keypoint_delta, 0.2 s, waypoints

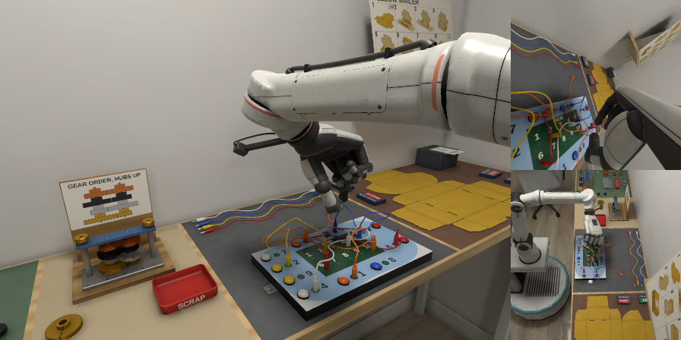R 180 280 591, 41 90 -16, 50 -7 86, 9, tips 24 45 154, 25 88 157, 9 62 105, -14 57 94, -30 56 85. Base. Camera 419, -1 31 95, 100 3 0

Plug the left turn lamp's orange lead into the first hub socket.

R513495522476509505477510494t500500500i500500500m500500499r500500500l500500500 B500500500
